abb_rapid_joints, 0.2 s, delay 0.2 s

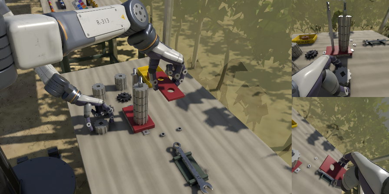R joints 115 73 -121 111 63 -57 44, 552 -392 302, 0 -14 -99, 100 0 0, 45, tips 15 16 124, 24 76 125, 6 76 125, -10 43 56, -22 41 51. L joints 19 3 -77 91 -22 -63 109, 385 -192 27, 10 -57 -82, -98 -17 0, 72, tips 14 -3 125, 23 -91 126, 6 -90 126, -10 -40 66, -21 -39 60. Torso joints 765. Base. Camera 274 -877 677, 32 73 -61, 92 -40 1
T_ROB_R: MoveAbsJ [115.1,73.4,-120.7,110.7,63.2,-57.3,43.8], vmax, fine, tool0;
T_ROB_R: g_MoveTo 44.6;
T_ROB_R: Set_thumb [15.2,16.0,124.5];
T_ROB_R: Set_index [24.3,75.5,124.9];
T_ROB_R: Set_middle [6.4,75.8,125.2];
T_ROB_R: Set_ring [-10.3,43.1,56.1];
T_ROB_R: Set_little [-21.7,41.5,51.2];
T_ROB_L: MoveAbsJ [18.7,3.0,-77.2,91.0,-21.9,-62.6,108.9], vmax, fine, tool0;
T_ROB_L: g_MoveTo 72.2;
T_ROB_L: Set_thumb [14.5,-3.1,124.5];
T_ROB_L: Set_index [23.3,-90.5,125.9];
T_ROB_L: Set_middle [6.5,-90.0,125.6];
T_ROB_L: Set_ring [-9.6,-39.9,65.7];
T_ROB_L: Set_little [-21.4,-38.9,59.5];
Set_torso [764.8];
Set_base [0.0,0.0,0.0];

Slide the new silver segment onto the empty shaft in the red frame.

T_ROB_R: MoveAbsJ [115.2,73.4,-120.7,110.8,63.2,-57.4,43.8], vmax, fine, tool0;
T_ROB_R: g_MoveTo 29.7;
T_ROB_R: Set_thumb [16.9,37.2,120.4];
T_ROB_R: Set_index [23.3,64.6,122.7];
T_ROB_R: Set_middle [5.9,66.7,123.1];
T_ROB_R: Set_ring [-10.6,42.7,55.6];
T_ROB_R: Set_little [-21.1,40.9,51.5];
T_ROB_L: MoveAbsJ [18.6,2.4,-77.2,89.9,-22.3,-62.1,109.2], vmax, fine, tool0;
T_ROB_L: g_MoveTo 67.6;
T_ROB_L: Set_thumb [15.5,-7.1,124.5];
T_ROB_L: Set_index [23.3,-87.5,125.9];
T_ROB_L: Set_middle [6.5,-85.0,125.6];
T_ROB_L: Set_ring [-9.6,-40.0,65.9];
T_ROB_L: Set_little [-20.9,-39.4,58.9];
Set_base [0.0,0.1,0.0];
